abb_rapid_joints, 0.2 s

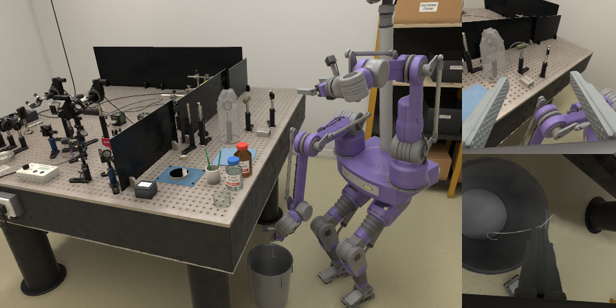R joints -19 79 159 143 -94 48, 393 -138 403, -1 -59 -81, -46 -72 53, 0. L joints 20 2 71 74 113 88, 362 84 1234, -12 -97 -23, -97 6 26, 80. Torso joints 207. Camera 1097 1045 1576, -35 -82 -45, -90 42 -6
T_ROB_R: MoveAbsJ [-18.9,79.4,159.3,143.2,-93.7,48.5], vmax, fine, tool0;
T_ROB_R: g_MoveTo 0.0;
T_ROB_L: MoveAbsJ [19.5,2.0,70.9,74.5,113.2,88.3], vmax, fine, tool0;
T_ROB_L: g_MoveTo 80.0;
Set_torso [207.2];

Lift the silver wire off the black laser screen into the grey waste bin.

T_ROB_R: MoveAbsJ [-18.8,78.5,158.3,143.1,-93.2,48.7], vmax, fine, tool0;
T_ROB_L: MoveAbsJ [19.6,2.0,69.8,74.4,113.1,87.8], vmax, fine, tool0;
Set_torso [183.5];
